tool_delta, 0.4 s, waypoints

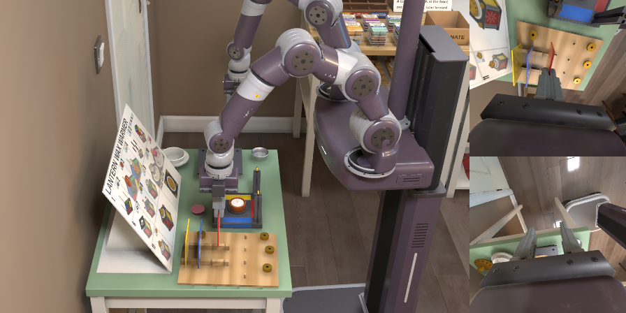R 27 1110 1909, 0 100 0, 100 0 1, 48. L -26 1071 1330, 0 100 0, 100 0 -2, 2. Base. Camera 1213, 1 56 83, 100 -1 0

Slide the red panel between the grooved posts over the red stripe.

R501500500500500500500 L611565426499501498498 B500500500
